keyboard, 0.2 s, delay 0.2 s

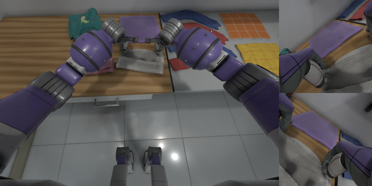R 99 483 464, 0 100 -3, 1 3 100, 0, tips 16 45 122, 21 57 126, 4 55 125, -13 51 122. L -80 487 477, 0 100 -3, -1 -3 -100, 3, tips 17 -42 120, 20 -60 124, 4 -61 123, -13 -62 122. Base. Head 0 66. Camera 1262, 0 91 41, 100 0 0

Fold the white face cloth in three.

L> s2 x1 thumb 0 0 1 index -1 -1 1 middle 0 1 0 ring 0 1 0
